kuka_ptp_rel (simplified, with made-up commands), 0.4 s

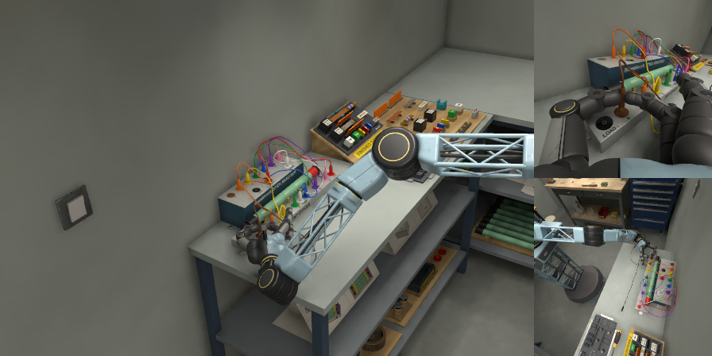R joints -4 92 48 65 33 -107 41, 934 178 67, 66 -75 -2, -75 -66 0, 3, tips 0 -15 158, 30 95 176, 0 11 161, -30 94 176. Torso joints 605. Base. Camera 131 1331 1099, 47 -71 -52, -86 -51 -7

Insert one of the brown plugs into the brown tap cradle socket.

PTP_REL {A1 -0.13, A2 0.22, A3 -0.06, A4 -0.29, A5 -0.02, A6 0.09, A7 0.05}
GRIP(0.0)
